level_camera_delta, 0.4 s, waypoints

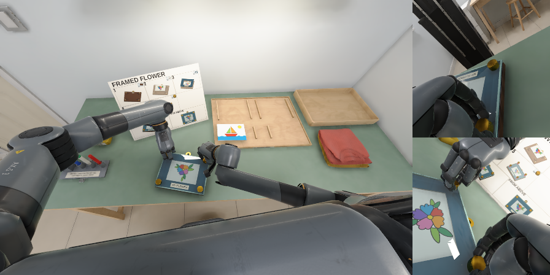R -2 666 308, -1 100 0, -59 0 81, 15, tips 16 31 122, 25 64 124, 6 61 123, -13 42 57. L -186 666 340, 0 100 0, -39 0 92, 15, tips 18 -32 122, 25 -64 124, 6 -63 124, -13 -42 57. Base. Head -9 57. Camera 1468, 0 84 54, 100 0 0

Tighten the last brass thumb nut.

R501500501501514499485t504522492i499486495m500492496r500501499 L501498499499514501485t502473489i499513496m500513494r500501500 B500500500
